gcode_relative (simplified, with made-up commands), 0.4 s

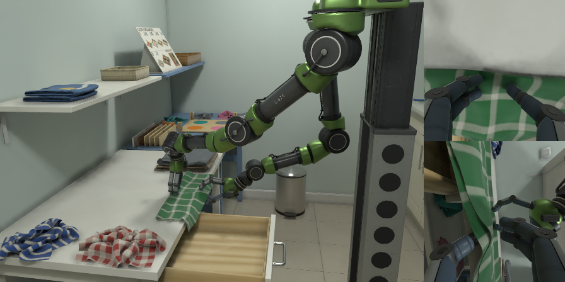R 540 -114 821, 97 23 -7, 6 1 100, 14, tips 0 -15 143, 12 16 145, -12 16 145. L 656 -114 824, 10 0 -99, 0 -100 0, 36, tips 0 27 145, 12 -26 147, -12 -26 147. Base. Camera 192 1280 1451, 20 -94 -28, -98 -20 -3

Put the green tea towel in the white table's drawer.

T1 G91 G1 X-1.1 Y0.1 Z-5.9 A0.0 B0.0 C0.0 S11.2
T1 M100 (thumb) 0.0 -7.8 5.1
T1 M100 (index) 0.0 5.4 3.4
T1 M100 (middle) 0.0 4.0 3.4
T2 G91 G1 X0.0 Y0.0 Z0.0 A0.0 B0.0 C0.0 S35.6
